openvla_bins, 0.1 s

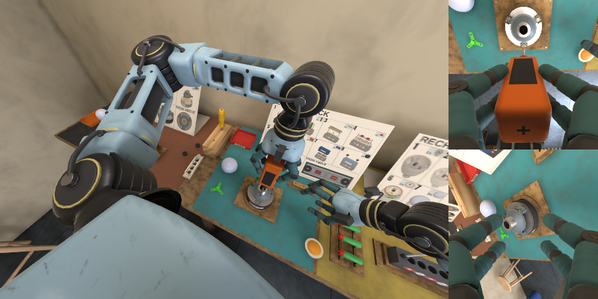R 267 147 452, -34 8 94, 44 90 8, 44, tips 19 -30 131, 19 30 131, -19 30 131, -19 -30 131. L 126 53 398, -1 66 75, 88 36 -30, 31, tips 20 24 129, 19 -24 130, -19 -25 130, -19 26 130. Base. Head 41 50. Camera 616, 0 -64 -77

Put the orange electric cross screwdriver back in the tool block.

122 126 132 122 131 118 100 128 128 128 128 128 128 128 128 128 128 128 128 120 116 137 128 128 128 38 128 128 128 128 128 128 128 128 128 128 128 128 128 128 128 128 128
